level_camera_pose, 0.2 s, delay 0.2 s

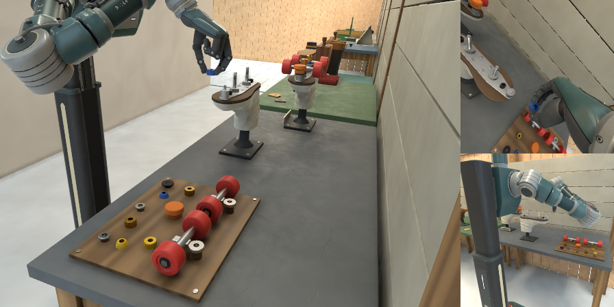R -39 145 851, 1 100 0, 100 -1 -9, 17, tips 15 30 124, 24 62 125, 6 62 125, -10 42 59, -21 41 53. Base. Camera 1199, 2 40 92, 100 -5 0
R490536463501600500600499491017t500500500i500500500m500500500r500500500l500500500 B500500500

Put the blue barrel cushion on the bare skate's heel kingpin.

R500528485501600500598499480000t501514496i499492498m500495498r500501498l500500499
